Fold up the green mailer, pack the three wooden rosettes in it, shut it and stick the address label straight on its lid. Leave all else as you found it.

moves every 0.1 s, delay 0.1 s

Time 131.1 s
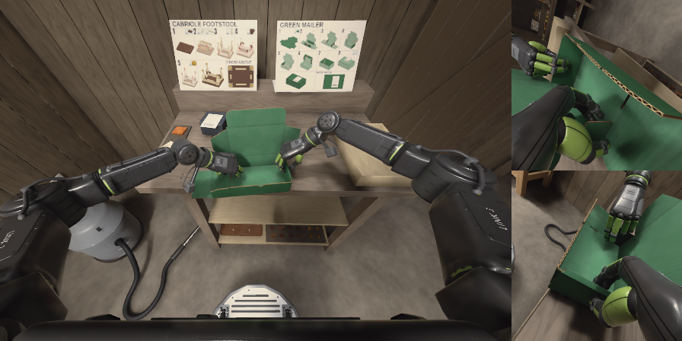C548 R530623360500600500400500499004t516545620i522563625m506565624r490543556l478542551e594566302 L474630359502589545400499507030t515476624i523431626m506431625r490460567l479461559e394576292 E500549

L498501500r500500505
L499485498r500500504
L499467496r500500503
L500455495r500500497
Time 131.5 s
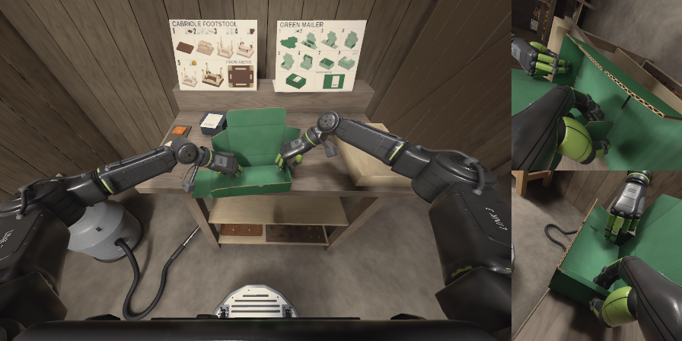C548 R530623360500600499400500499004t516545620i522563625m506564624r490543556l478542551e595566301 L474625358502590545400499507030t515476624i523431626m506431625r490461571l479461560e393573291 E500549

L501457493499499499500r500499496
L506469493498494497500r500500498
L510483493496489494500r500500498
L512491494494486492500r500500498
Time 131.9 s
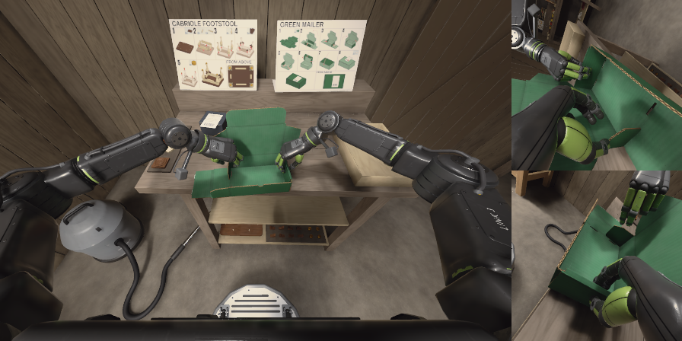C548 R530623359500600500400500499004t516545620i522563625m506564624r490543556l478542551e595566301 L475610356502590543400502501030t515476624i523431626m506431625r490460568l479461560e391568292 E500549

L513494494494485492500
L513495494494485492500e502499502
L513495493494485491500e503501502
L513494493494485491500
